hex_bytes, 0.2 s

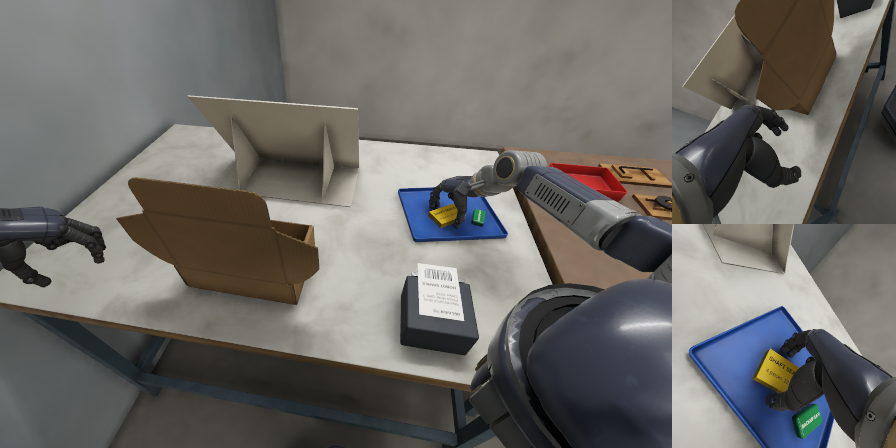R 292 531 569, 0 100 0, -42 0 91, 71, tips 15 4 124, 24 90 125, 6 91 125, -10 40 66, -22 39 60. L -445 399 296, 0 100 0, -73 0 -69, 61, tips 15 -9 124, 24 -84 125, 6 -84 125, -10 -40 66, -21 -39 59. Base. Head -26 45. Camera 1332, 0 71 71, 100 0 0

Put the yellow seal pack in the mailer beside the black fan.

8027FA81C8008008004138008008008008008008008008008008008008008008008008008008008008005E2800800800800800800800800800800800800800800800800800800800800
